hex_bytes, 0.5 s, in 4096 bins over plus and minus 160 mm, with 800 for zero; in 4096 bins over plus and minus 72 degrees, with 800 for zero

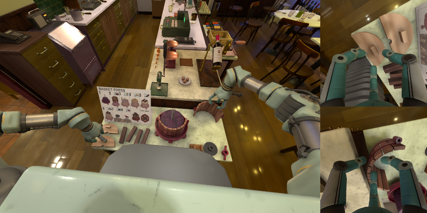R 374 613 461, 0 100 0, -70 0 -71, 40, tips 0 -28 147, 25 14 147, -24 14 147. L -353 662 246, 1 100 0, 2 0 100, 47, tips 0 32 147, 27 -16 146, -27 -16 146. Base. Head 5 54. Camera 1388, 0 81 58, 100 0 0

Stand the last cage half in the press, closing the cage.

809801861800800800B78800800800800800800800800800800800800800800800AAC800800800800800800800800800800800800800800
